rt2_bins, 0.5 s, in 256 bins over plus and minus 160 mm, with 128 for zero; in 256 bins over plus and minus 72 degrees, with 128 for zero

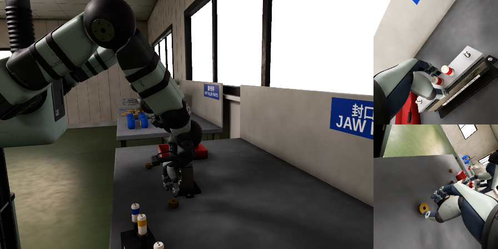R 436 -174 914, 1 1 -100, -17 99 1, 34, tips 13 16 105, 20 63 106, 6 63 105, -8 34 55. L 500 2 962, -1 -1 -100, -100 -2 1, 34, tips 12 -11 104, 19 -58 106, 5 -59 104, -9 -37 46. Base. Camera 320 -897 1231, 21 96 -18, 97 -22 -3

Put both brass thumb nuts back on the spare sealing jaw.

0 128 128 128 128 128 128 146 128 128 128 128 128 128 128 128 128 128 128 128 116 150 171 128 128 116 92 129 134 128 128 118 128 128 120 129 129 130 133 128 128 128
